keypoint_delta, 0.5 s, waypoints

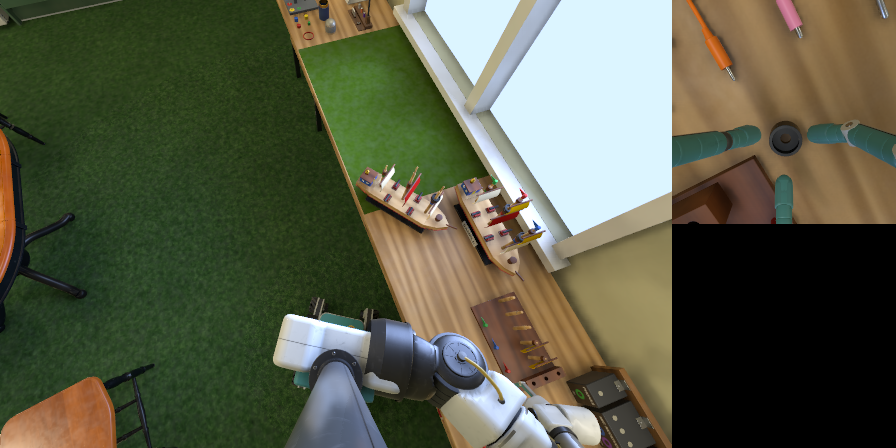R 571 1146 -187, 0 100 -1, -77 0 64, 45, tips 0 -28 199, 25 14 200, -25 14 200. Base. Camera 1191, -1 93 36, 100 1 0

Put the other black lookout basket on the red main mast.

R499531502499500500499500500i500500500m499500500
